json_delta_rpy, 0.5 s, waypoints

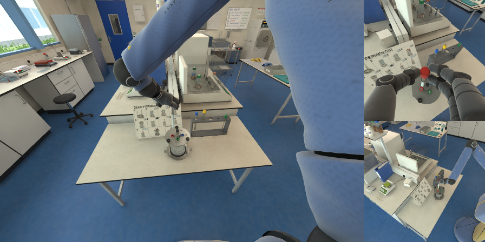R 758 -25 1250, 60 -36 -72, -51 -86 0, 15, tips 0 -20 176, 15 18 178, -15 18 178. Base. Camera 142 -13 1641, 76 -9 -65, -12 -99 0

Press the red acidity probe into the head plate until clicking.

{"arm": {"position": {"x": -6.3, "y": 14.8, "z": -56.0}, "rotation": {"roll": 0.4, "pitch": 0.4, "yaw": 0.1}, "grip": 0.01, "thumb": {"thumb_x": 0.0, "thumb_y": 8.3, "thumb_z": -3.1}, "index": {"index_x": 0.0, "index_y": -5.8, "index_z": -2.1}, "middle": {"middle_x": 0.0, "middle_y": -7.1, "middle_z": -2.2}}, "base": {"forward": -0.1, "left": -0.3, "turn_left": 0.0}}
